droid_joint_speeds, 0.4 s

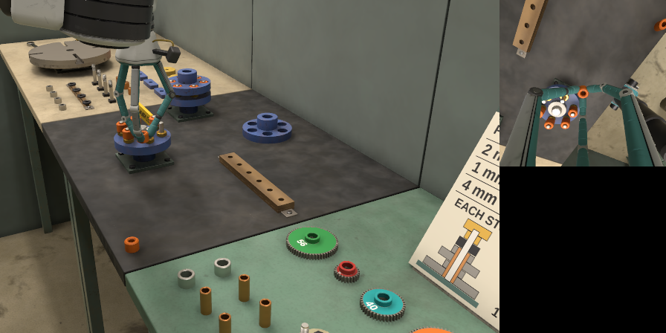R joints 81 36 -92 119 81 -87 -97, 484 -69 101, -3 0 -100, -100 0 3, 15, tips 0 -13 197, 12 8 198, -12 7 198. Torso joints 436. Base. Camera 178 -1050 524, 44 78 -44, 88 -48 1

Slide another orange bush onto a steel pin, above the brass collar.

[0.02, -0.18, 0.03, -0.19, 0.05, -0.03, -0.02, 0.69, 0.000, 0.000, 0.000, 0.000, 0.000, 0.000, 0.000, 0.000, 0.000, 0.000, 0.000, 0.000, 0.000]
